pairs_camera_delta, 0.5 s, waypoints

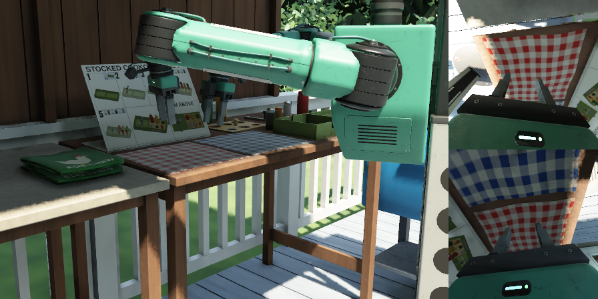R -34 -93 1582, -13 99 10, 70 17 -70, 54. L -160 -88 1409, 10 95 29, -46 -22 86, 56. Base. Camera 1142, 0 -98 -21

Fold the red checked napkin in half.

R: position x=-9 y=+18 z=-3 rotation rx=-0.1 ry=+0.0 rz=+0.0 grip=-4 | L: position x=-47 y=+49 z=+10 rotation rx=+0.2 ry=-14.8 rz=-6.6 grip=-6 | base forward=+0 left=+0 turn_left=+0.0
